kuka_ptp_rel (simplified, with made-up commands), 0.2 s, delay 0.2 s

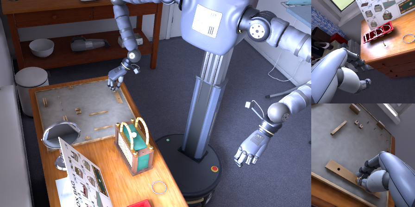R joints 8 71 -82 111 -21 -59 129, 266 -390 40, 0 -1 -100, 86 -51 1, 0, tips 15 42 124, 23 54 126, 6 55 126, -10 40 62, -21 40 56. L joints 0 88 -23 112 63 -34 24, 461 420 272, 0 0 -100, -98 17 0, 21, tips 15 -29 125, 24 -65 125, 6 -65 125, -10 -40 66, -21 -39 59. Torso joints 899. Base. Camera 1312 550 1202, -63 -40 -67, -60 79 9

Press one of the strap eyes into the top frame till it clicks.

R: PTP_REL {A1 0.00, A2 0.39, A3 0.07, A4 0.67, A5 0.16, A6 -0.25, A7 -0.17}
R: SET_ring({ring_x 0.1, ring_y 1.0, ring_z -1.7})
R: SET_little({little_x 0.0, little_y 0.5, little_z -1.3})
L: PTP_REL {A1 0.01, A2 -0.04, A3 0.00, A4 -0.04, A5 0.03, A6 -0.01, A7 -0.06}
L: GRIP(21.2)
